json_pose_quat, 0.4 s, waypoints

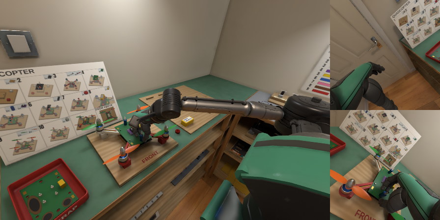R 435 -303 941, 4 -2 -100, 100 -1 4, 23, tips 15 28 125, 24 65 126, 6 67 125, -10 42 59, -22 41 53. L 432 286 1086, 1 0 -100, -100 1 -1, 96, tips 15 12 123, 21 -106 124, 4 -106 125, -13 -107 122, -28 -104 102. Base. Head -46 26. Camera 128 -66 1302, 56 -64 -52, -71 -70 10
{"right": {"position": [0.435, -0.303, 0.941], "rotation": [0.023, 0.712, 0.702, 0.007], "gripper": 0.023, "thumb": [0.015, 0.028, 0.125], "index": [0.024, 0.065, 0.126], "middle": [0.006, 0.067, 0.125], "ring": [-0.010, 0.042, 0.059], "little": [-0.022, 0.041, 0.053]}, "left": {"position": [0.432, 0.286, 1.086], "rotation": [0.005, -0.705, 0.710, -0.003], "gripper": 0.096, "thumb": [0.015, 0.012, 0.123], "index": [0.021, -0.106, 0.124], "middle": [0.004, -0.106, 0.125], "ring": [-0.013, -0.107, 0.122], "little": [-0.028, -0.104, 0.102]}, "base": [0.000, 0.000, 0.000], "head": [-0.798, 0.455]}

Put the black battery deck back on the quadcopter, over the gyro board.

{"right": {"gripper": 0.033, "thumb": [0.015, 0.023, 0.124], "index": [0.024, 0.071, 0.126], "middle": [0.006, 0.072, 0.125], "ring": [-0.010, 0.041, 0.064], "little": [-0.021, 0.039, 0.059]}, "head": [-0.796, 0.455]}
